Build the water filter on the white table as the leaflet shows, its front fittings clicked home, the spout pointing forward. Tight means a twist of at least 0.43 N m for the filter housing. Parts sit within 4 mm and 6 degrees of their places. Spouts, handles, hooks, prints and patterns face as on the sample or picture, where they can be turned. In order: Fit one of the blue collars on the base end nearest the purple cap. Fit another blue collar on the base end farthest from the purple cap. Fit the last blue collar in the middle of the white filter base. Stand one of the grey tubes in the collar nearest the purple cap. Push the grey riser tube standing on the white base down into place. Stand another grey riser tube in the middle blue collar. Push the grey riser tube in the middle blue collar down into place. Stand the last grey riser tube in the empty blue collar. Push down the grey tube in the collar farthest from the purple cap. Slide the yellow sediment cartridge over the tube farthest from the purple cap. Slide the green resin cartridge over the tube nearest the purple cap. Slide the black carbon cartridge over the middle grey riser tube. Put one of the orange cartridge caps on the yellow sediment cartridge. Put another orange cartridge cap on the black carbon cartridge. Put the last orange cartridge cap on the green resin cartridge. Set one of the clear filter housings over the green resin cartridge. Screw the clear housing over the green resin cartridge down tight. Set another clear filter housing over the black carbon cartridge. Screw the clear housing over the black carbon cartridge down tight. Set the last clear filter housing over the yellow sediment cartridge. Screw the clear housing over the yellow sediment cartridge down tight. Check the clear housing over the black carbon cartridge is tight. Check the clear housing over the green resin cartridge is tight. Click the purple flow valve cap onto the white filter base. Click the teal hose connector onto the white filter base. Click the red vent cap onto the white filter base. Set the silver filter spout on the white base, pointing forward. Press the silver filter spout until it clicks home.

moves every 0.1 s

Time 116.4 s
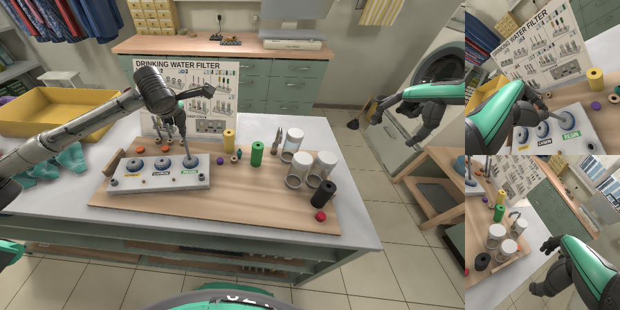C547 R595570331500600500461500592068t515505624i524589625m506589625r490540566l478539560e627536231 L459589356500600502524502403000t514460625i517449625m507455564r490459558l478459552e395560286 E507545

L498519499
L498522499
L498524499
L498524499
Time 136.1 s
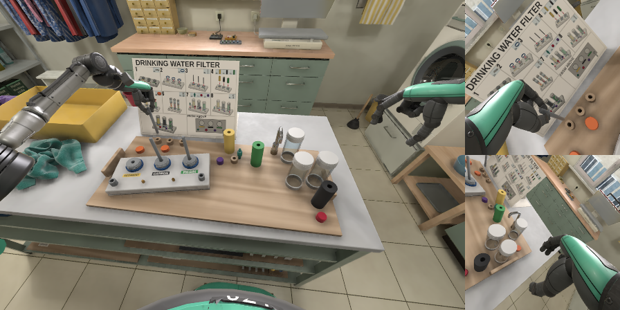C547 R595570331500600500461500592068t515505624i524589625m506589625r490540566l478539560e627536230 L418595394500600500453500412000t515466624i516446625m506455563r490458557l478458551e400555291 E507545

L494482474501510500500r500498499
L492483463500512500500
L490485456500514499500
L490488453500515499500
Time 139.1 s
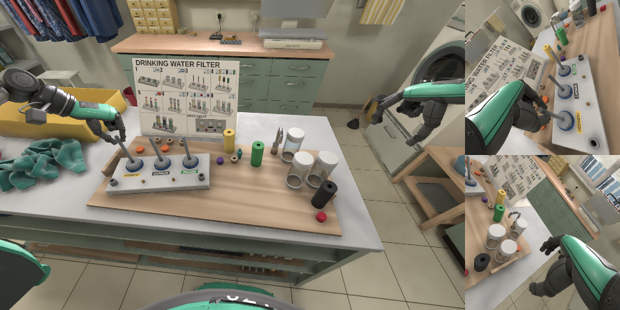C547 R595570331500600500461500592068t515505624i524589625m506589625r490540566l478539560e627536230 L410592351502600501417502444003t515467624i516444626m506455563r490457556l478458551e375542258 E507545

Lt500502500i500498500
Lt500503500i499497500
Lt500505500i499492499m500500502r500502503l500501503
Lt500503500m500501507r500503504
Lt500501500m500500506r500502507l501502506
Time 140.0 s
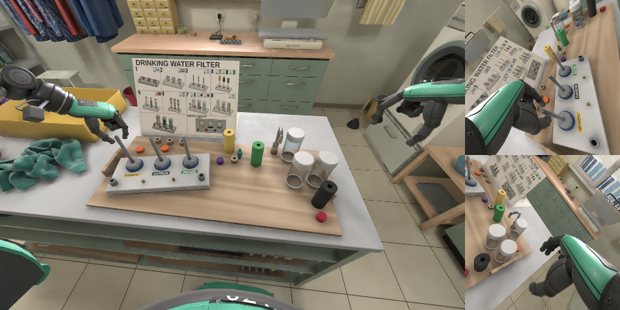C547 R595570331500600500461500592068t515505624i524589625m506589625r490540566l478539560e627536230 L409590352502600501417502445010t515471624i515435625m507457571r490460563l478460557e375542258 E507545

L500481500499500502500r500500502
L500485500m500499502r500500502
hold
hold
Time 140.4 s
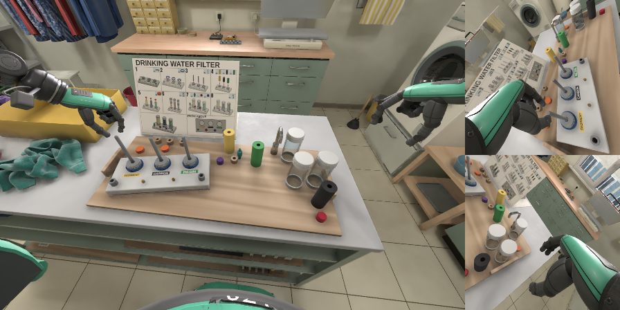C547 R595570331500600500461500592068t515505624i524589625m506589625r490540566l478539560e627536230 L409584351500600500417500445010t515471624i515435625m507457574r490460566l478461559e375541259 E507545

L499500500
hold
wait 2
Lt500498500
Lt500496500i500503500
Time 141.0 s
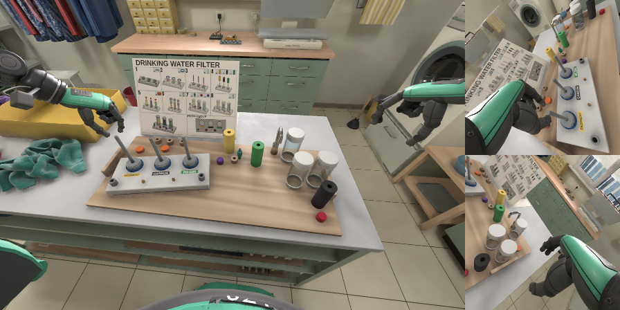C547 R595570331500600500461500592068t515505624i524589625m506589625r490540566l478539560e627536230 L409584351500600500417500445009t515470624i515435625m507456574r490460566l478461559e375541259 E507545

hold
L500500500t500496500
Lt500497500i500503500
Lt500497500i500503500
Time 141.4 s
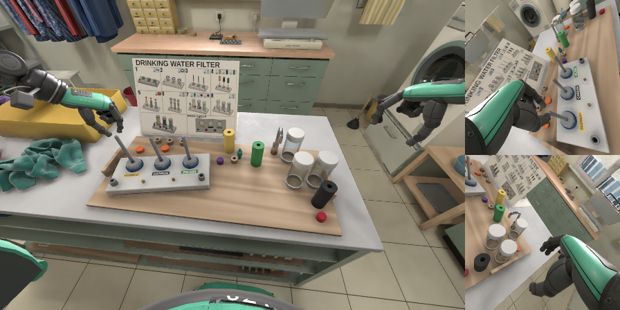C547 R595570331500600500461500592068t515505624i524589625m506589625r490540566l478539560e627536230 L409584352500600500417500445003t515466624i515439625m507456574r490460566l478461559e375542259 E507545

Lt499497500i500503500
Lt499497500i500503500
Lt500496500i501503500
Lt500496500i500504500
Lt500496500
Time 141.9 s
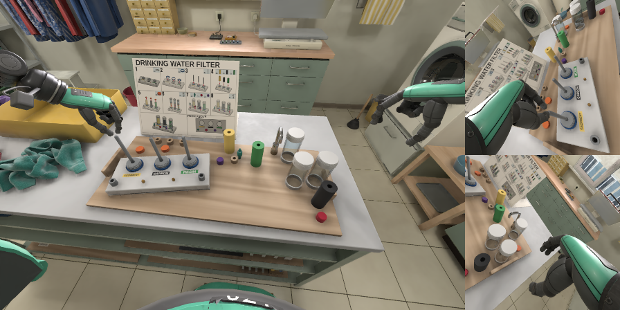C547 R595570331500600500461500592068t515505624i524589625m506589625r490540566l478539560e627536230 L409584352500600500417500445000t515461624i516443625m507456574r490460566l478461559e375542259 E507545

Lt500496500i500504500
L500501500i500504500
L500504500i500504500
L500507500t500497499i500502499
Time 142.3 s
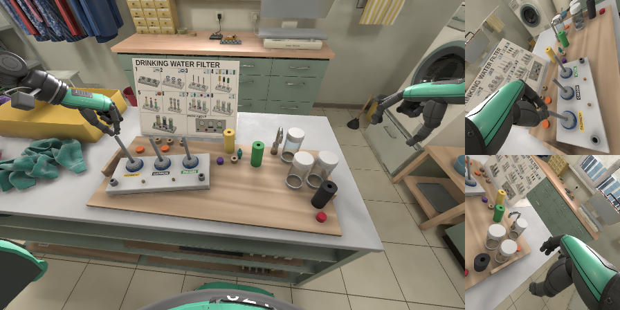C547 R595570331500600500461500592068t515505624i524589625m506589625r490540566l478539560e627536230 L409585352500600500417500445000t515459625i516446626m507456574r490460566l478461559e375542259 E507545

L500508500t501492497i501507497m500500498r500500498l501500499
L500508500t501494498i501504498m500500497r500500497l501500497
L500511500t501492498i501508498m500500497
L499513500m500500497r500500497
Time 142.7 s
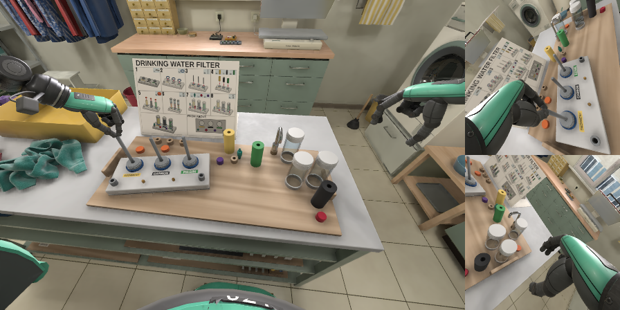C547 R595570331500600500461500592068t515505624i524589625m506589625r490540566l478539560e627536230 L409587352500600501417501444000t515456624i516445626m507456571r490460563l479460557e374542259 E507545

L499513500m500500497r500500497l500500498
L498513500m500500497l500500498
Lm500500497r500500497l500500498
Lm500500497l500499498
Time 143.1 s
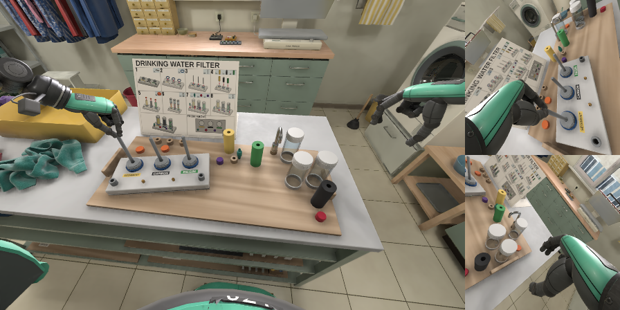C547 R595570331500600500461500592068t515505624i524589625m506589625r490540566l478539560e627536230 L409587352500600502417501444000t514456624i516445626m507456568r490460560l479460555e374542259 E507545

L499512499
L499515499m500499498r500499498l500499498
L498518499
L497520500
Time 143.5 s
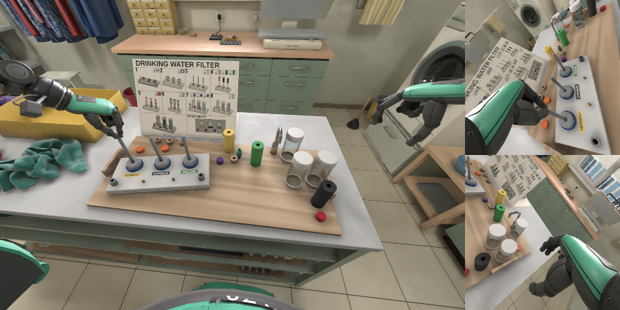C547 R595570331500600500461500592068t515505624i524589625m506589625r490540566l478539560e627536230 L409589352500600502417501444000t514456624i516445626m507455565r490459558l478459552e374542259 E507545

L497521500m500500499r500498499
L498521500
L498521499
L498522499
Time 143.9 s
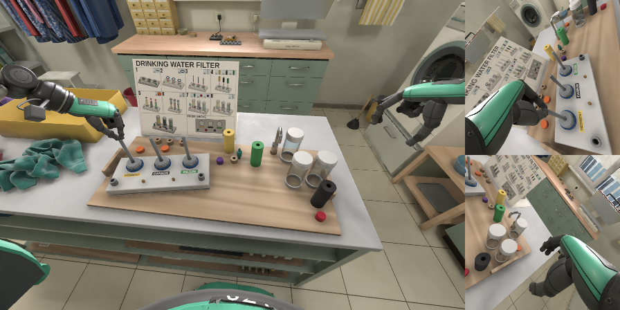C547 R595570331500600500461500592068t515505624i524589625m506589625r490540566l478539560e627536231 L409591353500600503417502444000t514455624i516445626m507455564r490458557l478459552e374543260 E507545

hold
hold
L499507500e500498501
L500493500
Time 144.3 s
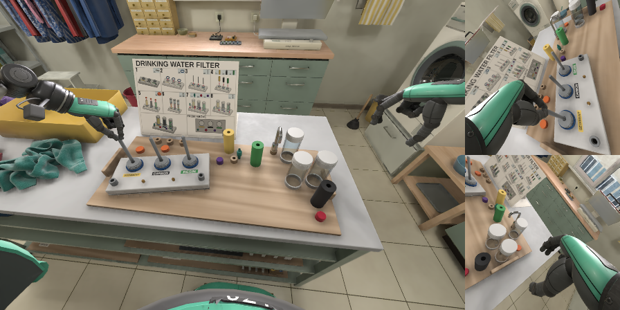C547 R595570331500600500461500592068t515505624i524589625m506589625r490540566l478539560e627536230 L409590352500600501417500445000t514456624i516446626m507455564r490458557l478459552e374542259 E507545

L500491501
hold
hold
hold
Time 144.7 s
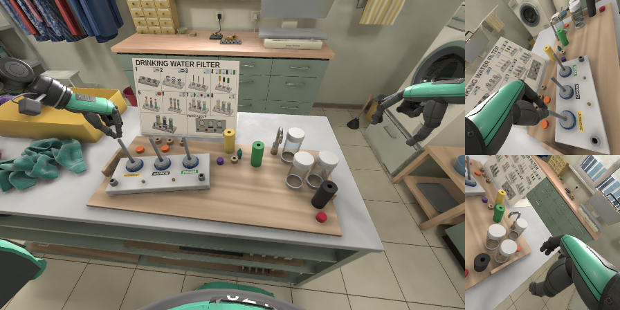C547 R595569331500600500461500592068t515505624i524589625m506589625r490540566l478539560e627536230 L409588352500600500417500445000t515457624i516446626m507455564r490458557l478459552e375542259 E507545

hold
hold
hold
L499500501t501496499i501505498
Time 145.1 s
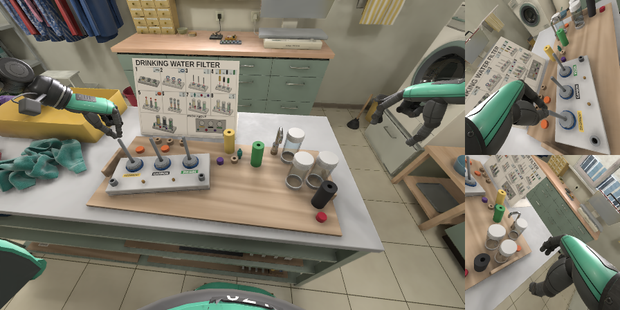C547 R595570331500600500461500592068t515505624i524589625m506589625r490540566l478539560e627536230 L409588352500600500417500445000t515457624i516446626m507455564r490458557l478459552e375542259 E507545

Lm500500502r500501501l500500501
Lt501496498r500501502l501500502
Li501504499m500501503r500501502
L500500500r499500502
Lt500498499i500501500m500501502
Lt500510502i500489502m499502511
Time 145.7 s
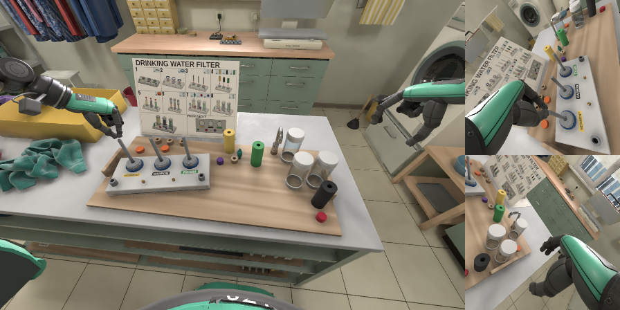C547 R595570331500600500461500592068t515505624i524589625m506589625r490540566l478539560e627536230 L409588352500600500417500445000t515457624i517446626m507456568r490458560l479459554e375542259 E507545

Lt500526504i502467503m498492536r500500502l501500501
Lt500546501i503454499m499464553l501501502
Lt501545497i505461496m500443544r500500502l500501504
Lt500531495i506479496m501451522r500500502l500501504
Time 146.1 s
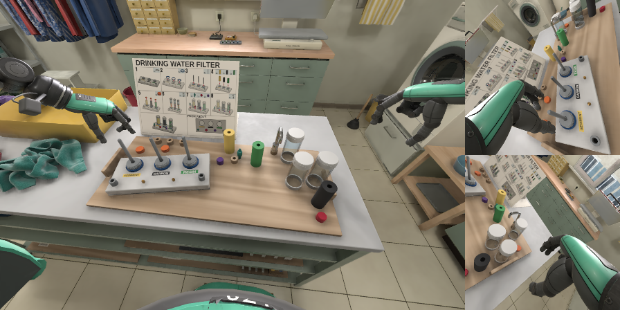C547 R595570331500600500461500592068t515505624i524589625m506589625r490540566l478539560e627536230 L409588352500600500417500445067t515497627i519403627m505428621r490459562l479460556e375542259 E507545

Li504492497m501473504r500500502l500501503
Lm501485500r500500502
Li501497499r500500502
Ll500500501
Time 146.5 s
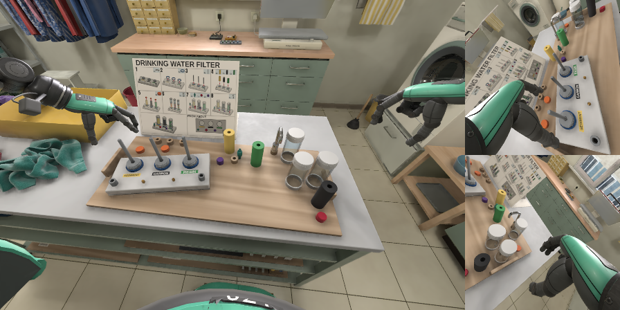C547 R595570331500600500461500592068t515505624i524589625m506589625r490540566l478539560e627536230 L409588352500600500417500445096t515512623i523398626m506396625r490459564l479461559e375542259 E507545

Lr500501501
L503498501t500491501i500503500m500504500r500501501
L515492504500498500500t500486502i500509501m500510500r500501501
L529488509500496500500t500484501i500511500m500512500
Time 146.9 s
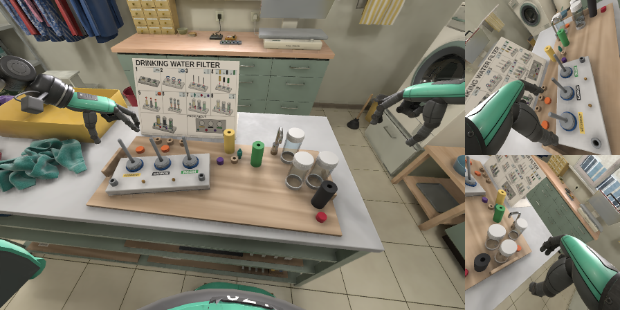C547 R595570331500600500461500592068t515505624i524589625m506589625r490540566l478539560e627536230 L412587353500600500417500444090t515504624i523401626m506398625r490460566l478461560e375543260 E507545

L542490513500495500500t500487500m500512500
L550494515500495500500t500488500i500507499m500512500
L553498516500494500500t500494500i500511500m500512500
L553500516500494500500t500495500i500502500m500501500
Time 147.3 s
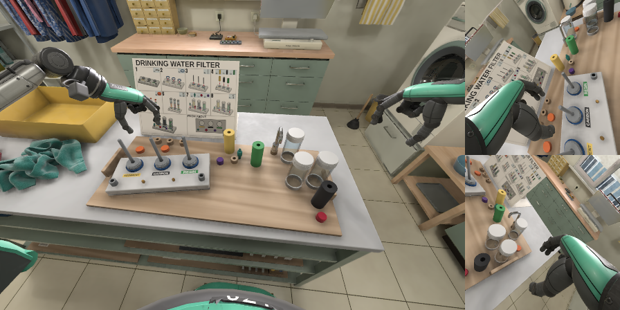C547 R595570331500600500461500592068t515505624i524589625m506589625r490540566l478539560e627536230 L432584359500600499422500437062t515489624i523412625m506414625r490460566l478461560e381551270 E507545

L553501515501494500500t501492500i500503500m500501500r500500498l501500498
L553502515501494500500t500498500i500503500m500504500r500500501l501500500
L553503516501494500500i500502500m500503500r500500501e527510529
L553505516500495500500t500496500i500505500m500505500r500500499l500500499
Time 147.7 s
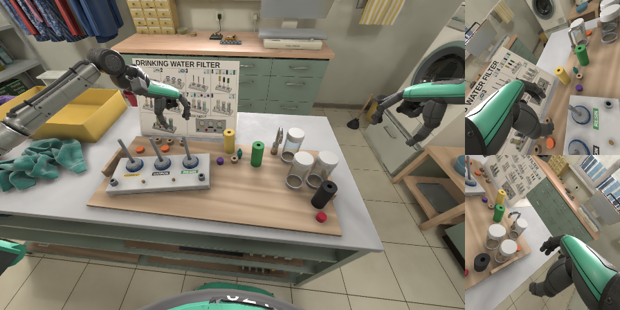C547 R595570331500600500461500592068t515505624i524589625m506589625r490540566l478539560e627536230 L455585366499600499428499430054t515486624i523416625m506417625r490460566l479461560e392557283 E507545

L552506516500495500500t500501500i501500500m500501500r500499500l499500500
L552509515501494500500t500497500i500502500m500502500r500500499l500500499
L551511515501494500500t500504500i500501500r500500501l500500501
L549515515501494499500t500503500
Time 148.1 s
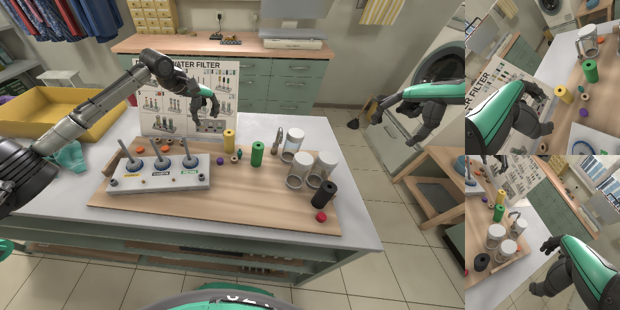C547 R595570331500600500461500592068t515505624i524589625m506589625r490540566l478539560e627536230 L478589373499600499434499425051t515484624i524418625m506419625r490460565l479461559e408561295 E507545

L544520514501495499500
L535525511500495500500
L522525507500496500500
L510521503501497500500
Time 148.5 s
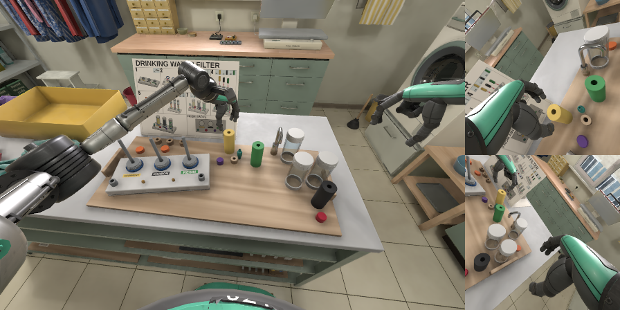C547 R595570331500600500461500592068t515505624i524589625m506589625r490540566l478539560e627536230 L493598378499600499440499420053t515487624i524419625m506419625r490460566l478461560e421564300 E507545

L502513500
hold
hold
hold
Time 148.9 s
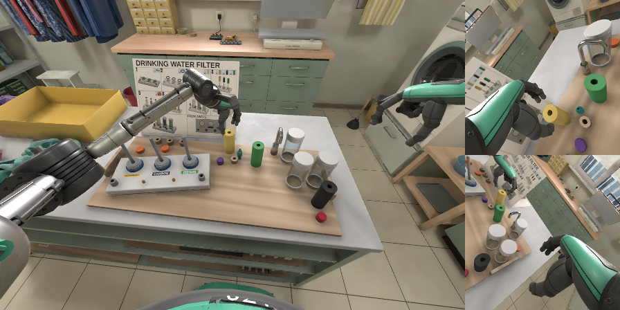C547 R595570331500600500461500592068t515505624i524589625m506589625r490540566l478539560e627536230 L494602378499600500441499419053t515487624i524419625m506419625r490460566l478461560e421566299 E507545

hold
hold
L500499500
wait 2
L500500499
L500506499
L500512500500500499500
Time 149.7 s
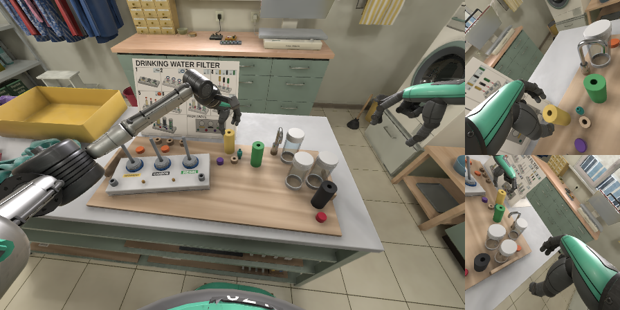C547 R595570331500600500461500592068t515505624i524589625m506589625r490540566l478539560e627536230 L494603378499600500441499419053t515487624i524419625m506419625r490460566l478461560e421566299 E507545

L500514500
L500514500
L500514500
L500512500e499501500
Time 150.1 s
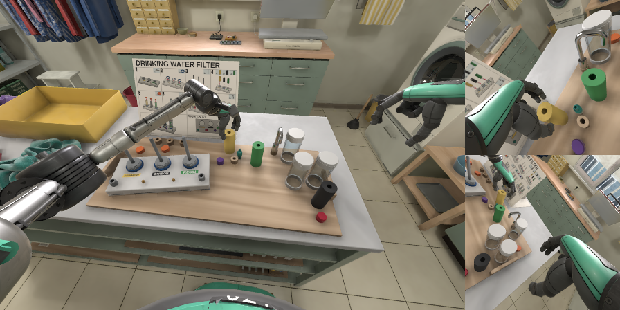C547 R595570331500600500461500592068t515505624i524589625m506589625r490540566l478539560e627536230 L494609378500600500441500419053t515487624i524419625m506419625r490460566l478461560e422568298 E507545

L500507499
hold
hold
Lt500497500i500503500m500503500
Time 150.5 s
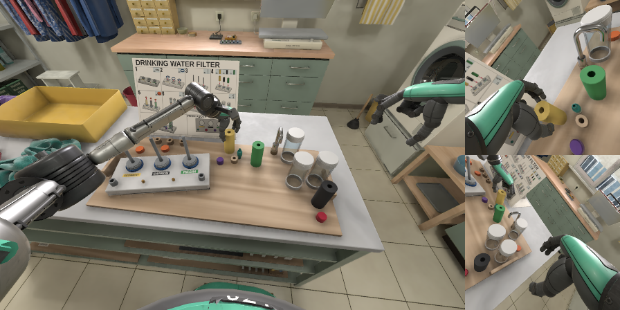C547 R595569331500600500461500592068t515505624i524589625m506589625r490540566l478539560e627536230 L494610378500600500441500419053t515487624i524419625m506419625r490460566l478461560e421568298 E507545

Lt500495500i500505500m500505500
L500500500i500505500m500505500
Lt500496500i500505500m500505500
Lt500496500i500505500m500505500
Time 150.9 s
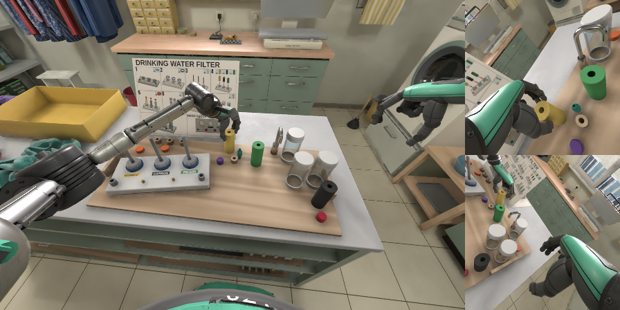C547 R595570331500600500461500592068t515505624i524589625m506589625r490540566l478539560e627536230 L494611378500600500441500419042t515482624i524425626m506426625r490460566l478461560e421568298 E507545

Lt500496500i500505500m500505500
Lt500496500i500505500m500505500
Lt500501500i500506500m500501500
Li500506500
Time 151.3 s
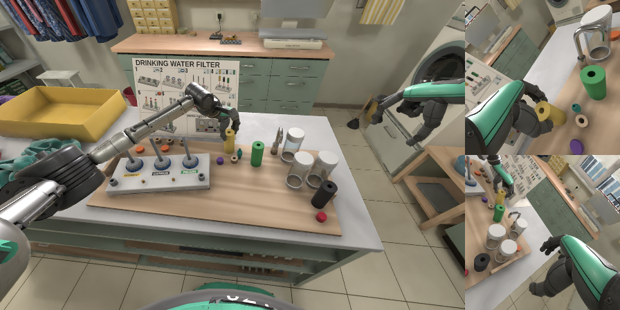C547 R595570331500600500461500592068t515505624i524589625m506589625r490540566l478539560e627536230 L494610378500600500441500419037t515482625i524430626m506429626r490460566l478461560e421568298 E507545

Lt500493499i500502499m500503499
Lt501481496i499505498m500508497r500500498l501500498
Lt502477495i499506498m500509497r500500497
L500498500t502480496i499508498l501500497
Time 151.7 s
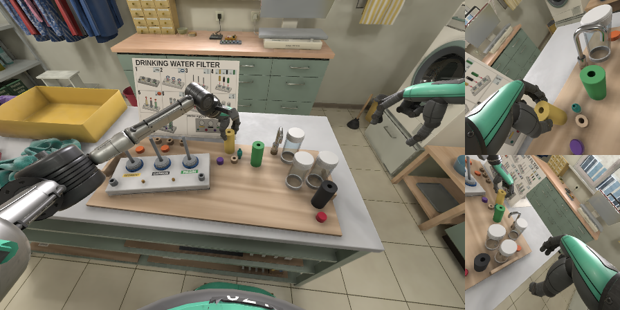C547 R595570331500600500461500592068t515505624i524589625m506589625r490540566l478539560e627536230 L494611378500600500441500419034t515479624i524431625m506429625r490460564l479461558e421568298 E507545

L500491500i499509498m500510497r500500497l501500497
L500482500r500500497
L500479500t501480495i499510498m499511497r500500497l500500498
L499481500r500500497l500500498
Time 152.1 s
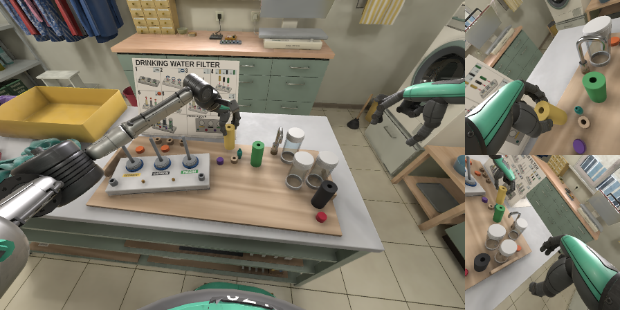C547 R595570331500600500461500592068t515505624i524589625m506589625r490540566l478539560e627536230 L494604378500600500441500419034t515479624i524431625m506429625r490460561l479461555e421566299 E507545

L499488500t502479495l500500498
L500495500t502478494m500511496r500499497l500499498
Li498510497l500499498
Lt502477494m500512496
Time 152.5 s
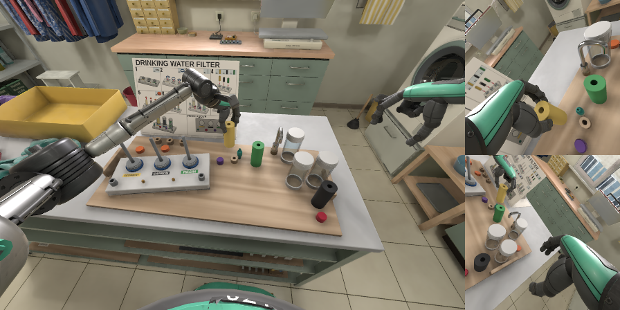C547 R595570331500600500461500592068t515505624i524589625m506589625r490540566l478539560e627536230 L494601378500600500441500419034t515479624i524431625m506430625r490459558l479460552e421565299 E507545

L498498500i498511497r499499499l500499499
L489490499t502476494l500499499
L477481499500499500500r500499499
L465477499500498500500t502475493i499512497m500513495r500499499l500499499
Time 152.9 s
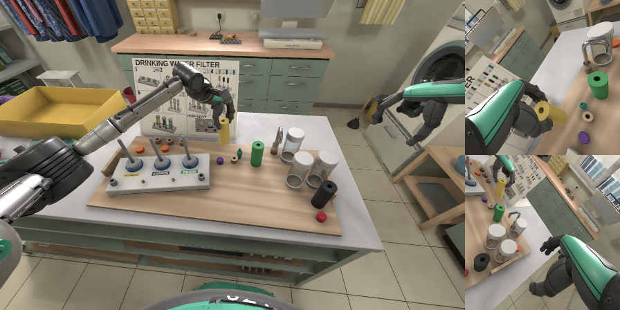C547 R595570331500600500461500592068t515505624i524589625m506589625r490540566l478539560e627536230 L488596378500600500442500419034t515479624i524431625m506430625r490458557l478459551e417564298 E507545

L457476499500497500500
L454477496500497500500t502474493r500499499
L454478495500497500500i498512497
L454479493
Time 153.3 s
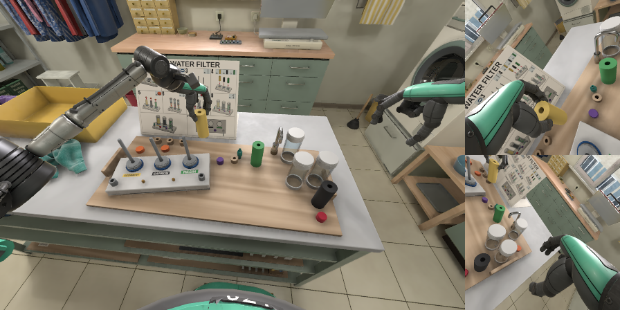C547 R595570331500600500461500592068t515505624i524589625m506589625r490540566l478539560e627536230 L468586376500600501445501416033t515479624i524431625m507430625r490457556l478458551e405560293 E507545

L454480491499498501500
L455480490499497501500e472485481
L455480488500497500500
L455481486500497500500
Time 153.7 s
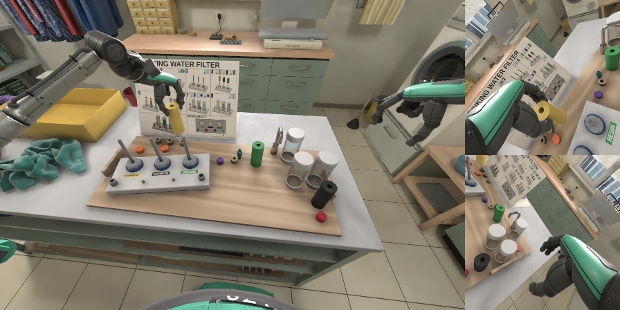C547 R595570331500600500461500592068t515505624i524589625m506589625r490540566l478539560e627536230 L448578371500600501449501414033t515479624i524431625m507430625r490457556l478458551e392554284 E507545

L455482484
L455482483500498500500
L456483481500497500500
L457484479499497500500
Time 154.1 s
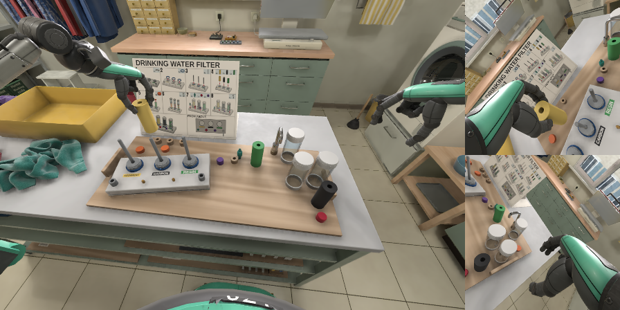C547 R595570331500600500461500592068t515505624i524589625m506589625r490540566l478539560e627536230 L429570363500600501452501412033t515479624i524431625m507430625r490457556l478458551e381548272 E507545

L458485477499498500500
L461489477500498500500
L466494478500498500500
L475501483499498500500
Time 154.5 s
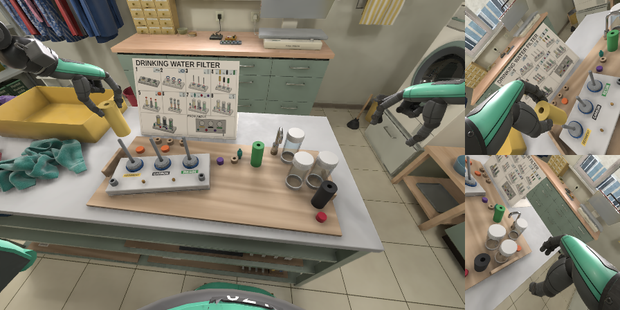C547 R595570331500600500461500592068t515505624i524589625m506589625r490540566l478539560e627536230 L413566354500600502455502411033t515479624i524431625m507430625r490457556l478458551e374536256 E507545

L484506489
L492506495
L497502499
hold
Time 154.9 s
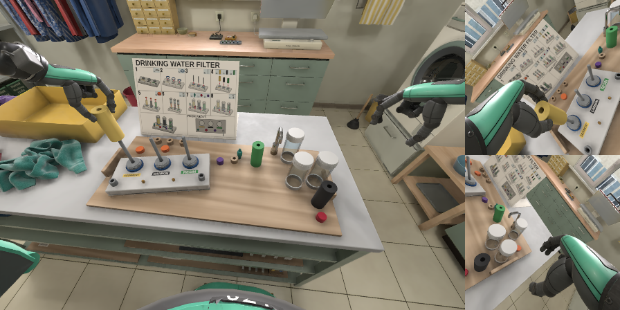C547 R595570331500600500461500592068t515505624i524589625m506589625r490540566l478539560e627536230 L410568352500600501455501411033t515479624i524431625m507430625r490457556l478458551e372531251 E507545

hold
L500503500
L499506500
L499507500
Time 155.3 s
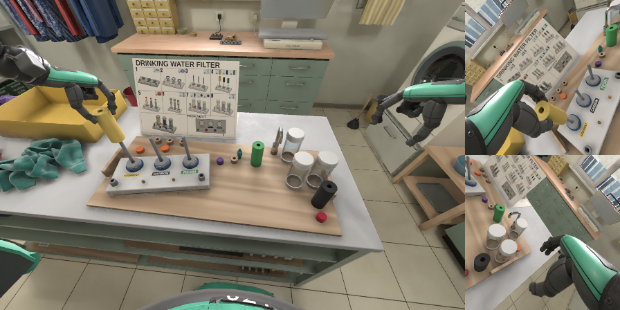C547 R595570331500600500461500592068t515505624i524589625m506589625r490540566l478539560e627536230 L409570352500600501455501411033t515479624i524431625m507430625r490457556l478458551e373531251 E507545

L500505500
L500505500
L500505500
hold
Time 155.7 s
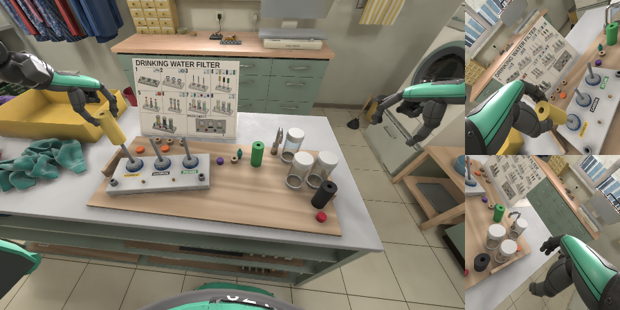C547 R595570331500600500461500592068t515505624i524589625m506589625r490540566l478539560e627536230 L409572352500600501455501411033t515479624i524431625m507430625r490457556l478458551e372530251 E507545

hold
hold
L500512500
L500525500
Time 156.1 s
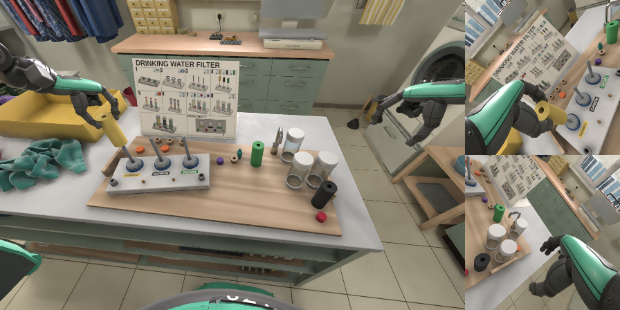C547 R595570331500600500461500592068t515505624i524589625m506589625r490540566l478539560e627536230 L409576352500600501455501411033t515479624i524431625m507430625r490457556l478458551e372530251 E507545

L500532499
L500533499
L500533500
L500531500
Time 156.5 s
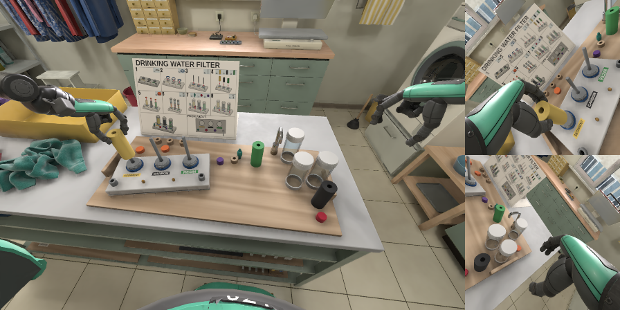C547 R595570331500600500461500592068t515505624i524589625m506589625r490540566l478539560e627536230 L409590352500600501455501411033t515479624i524431625m507430625r490457556l478458551e372531251 E507545

L500523500
L500515500
L500511500
L500509499
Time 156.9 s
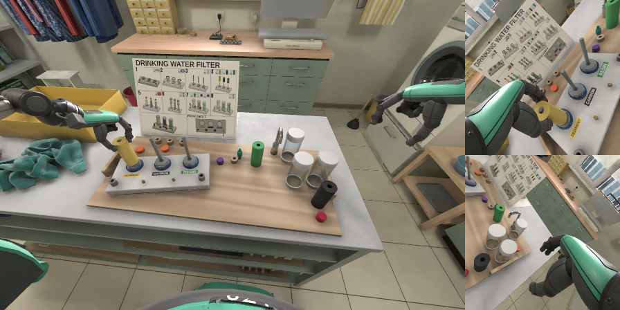C547 R595570331500600500461500592068t515505624i524589625m506589625r490540566l478539560e627536230 L409597352500600501455501411033t515479624i524431625m507430625r490457556l478458551e373533252 E507545

L500506499
hold
hold
hold
L500500500500500500500
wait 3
L500500500
hold
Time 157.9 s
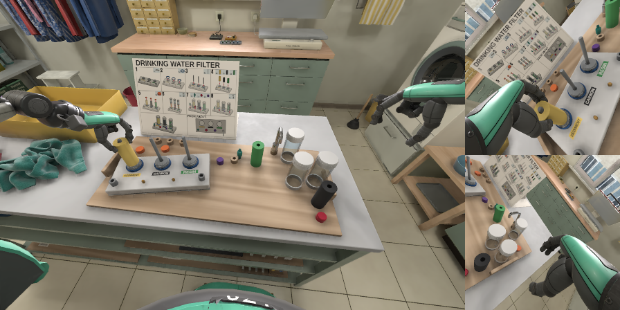C547 R595570331500600500461500592068t515505624i524589625m506589625r490540566l478539560e627536230 L409597352499600501455501411033t515479624i524431625m507430625r490457556l478458551e373533252 E507545

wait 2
Lt502481495i499508498m499509497
Lt501494499i500502499m500503499
Lt500501500i500499500m500499500
Lt500501500i500499500
Lt500502500i500498500m500498500
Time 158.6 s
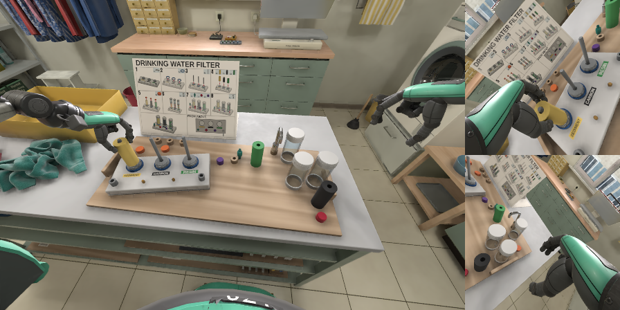C547 R595570331500600500461500592068t515505624i524589625m506589625r490540566l478539560e627536230 L409597352499600501455501411038t515481624i524429625m507428625r490457556l478458551e373533252 E507545

Lt500502500i500498500m500498500
Lt500506500i500493500m500494500r500501502l500501501
Lt500507500i500491500m500492500r500501504l500502504
Lt500505500l501503504
Lt500502500r500501506l501501505
